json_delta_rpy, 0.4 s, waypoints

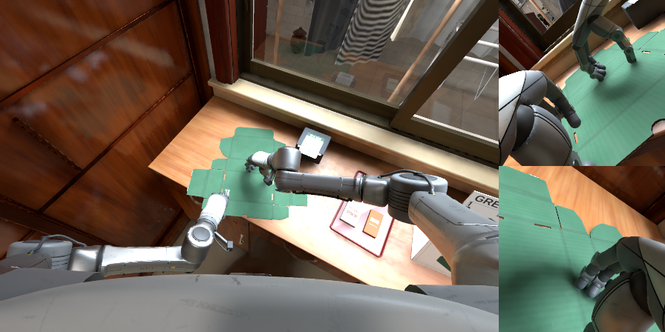R 578 -16 18, 0 0 -100, 67 75 0, 59, tips 12 12 134, 25 88 135, 6 87 135, -11 89 131. L 426 107 34, 35 -2 -94, -91 20 -35, 26, tips 15 -21 122, 17 -80 123, 7 -47 81, -11 -44 72. Base. Head 2 58. Camera 121 3 816, 53 2 -85, 4 -100 0

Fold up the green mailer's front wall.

{"right": {"position": {"x": -1.2, "y": -1.9, "z": -11.6}, "rotation": {"roll": -0.1, "pitch": 0.1, "yaw": 0.0}, "thumb": {"thumb_x": 0.0, "thumb_y": 2.1, "thumb_z": 0.0}, "index": {"index_x": 0.0, "index_y": -0.1, "index_z": 0.0}, "middle": {"middle_x": 0.9, "middle_y": 3.0, "middle_z": 0.9}, "ring": {"ring_x": 0.0, "ring_y": -0.1, "ring_z": 0.0}}, "left": {"position": {"x": 4.1, "y": -6.9, "z": -31.5}, "rotation": {"roll": -0.4, "pitch": -3.5, "yaw": 0.0}, "thumb": {"thumb_x": 0.1, "thumb_y": 0.1, "thumb_z": 0.0}, "index": {"index_x": -0.1, "index_y": 0.8, "index_z": -0.3}, "middle": {"middle_x": -0.2, "middle_y": -0.4, "middle_z": -0.2}, "ring": {"ring_x": 0.0, "ring_y": 0.8, "ring_z": -0.5}}, "base": {"forward": 0.0, "left": -0.1, "turn_left": 0.0}}
